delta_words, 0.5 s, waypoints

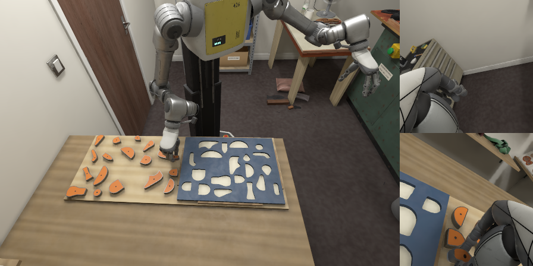R -159 779 537, 0 100 0, -36 0 -93, 6, tips 16 34 134, 17 66 135, 7 48 68, -11 47 60. L 622 575 732, 0 100 0, -51 0 86, 104, tips 9 10 133, 25 -112 135, 6 -113 135, -11 -113 131. Base. Camera 1737, -4 75 65, 100 6 0

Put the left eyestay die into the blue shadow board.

R right 44 down 1 near 1 cw 22 close 6t500508498i501492498m500500500r500500500 L right 0 tipaway 0
